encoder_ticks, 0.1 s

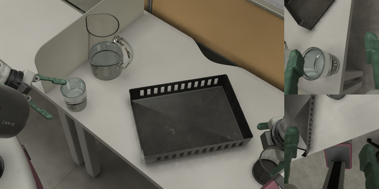R joints 73 22 46 -149 109 -149, 610 -141 330, 15 18 -97, -34 -91 -22, 100. L joints -56 60 113 -36 22 -135, 239 351 150, 68 -44 -59, -70 -64 -32, 100. Torso joints 823. Camera 152 -334 1106, 28 49 -82, 88 -48 2
2883,2295,2570,353,3286,353,100,1406,2730,3336,1637,2293,517,100,823

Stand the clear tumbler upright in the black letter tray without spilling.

2882,2295,2570,353,3287,354,100,1404,2678,3330,1689,2275,514,100,823
